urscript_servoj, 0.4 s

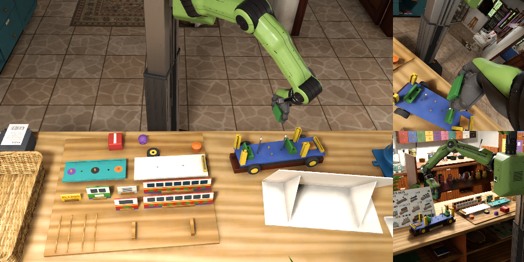R joints -61 137 68 76 32, 457 -399 262, 1 1 -100, -41 91 0, 53, tips 15 12 124, 24 80 125, 6 80 125, -10 43 56. Torso joints 841. Base. Camera 350 -1442 1172, -13 69 -72, 97 23 4
servoj([-1.0590, 2.3974, 1.1948, 1.3279, 0.5599])
rq_move(114)
set_thumb([0.015, 0.012, 0.124])
set_index([0.024, 0.080, 0.125])
set_middle([0.006, 0.080, 0.125])
set_ring([-0.010, 0.043, 0.056])
set_torso([0.841])
set_base([0.000, 0.000, 0.0000])

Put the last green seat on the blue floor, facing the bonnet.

servoj([-1.1217, 2.3931, 1.1665, 1.2824, 0.5148])
rq_move(152)
set_thumb([0.016, 0.027, 0.122])
set_index([0.024, 0.073, 0.124])
set_middle([0.006, 0.072, 0.123])
set_base([0.000, 0.000, -0.0004])
